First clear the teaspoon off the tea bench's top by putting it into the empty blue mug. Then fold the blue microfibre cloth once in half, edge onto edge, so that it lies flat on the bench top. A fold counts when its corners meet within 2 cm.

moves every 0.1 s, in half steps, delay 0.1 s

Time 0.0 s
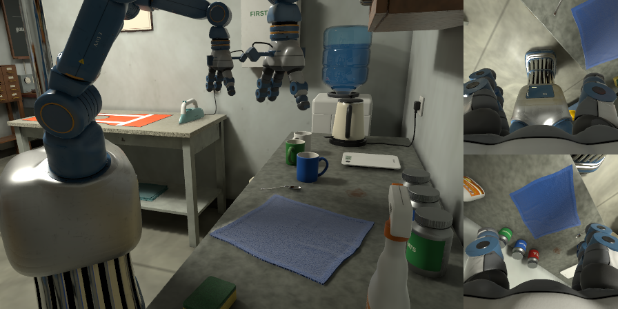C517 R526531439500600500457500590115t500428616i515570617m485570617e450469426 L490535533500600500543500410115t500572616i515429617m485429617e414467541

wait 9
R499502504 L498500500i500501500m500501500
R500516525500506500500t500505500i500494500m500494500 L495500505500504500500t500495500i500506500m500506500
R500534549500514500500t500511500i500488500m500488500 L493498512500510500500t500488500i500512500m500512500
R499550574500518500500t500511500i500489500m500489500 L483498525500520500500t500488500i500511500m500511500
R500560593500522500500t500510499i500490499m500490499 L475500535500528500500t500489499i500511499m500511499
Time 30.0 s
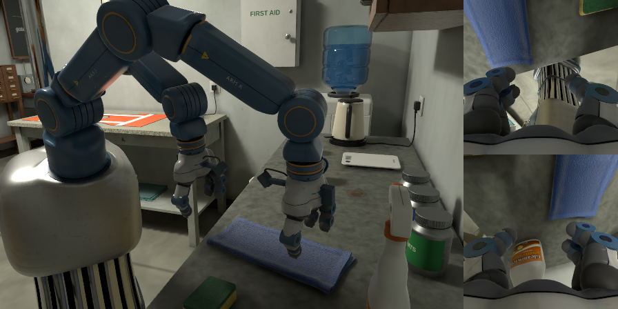C517 R530584388508599510561487578066t500455616i515543617m485544617e460495403 L479584428508599511439513422066t500545616i515457618m485457617e426507477

done
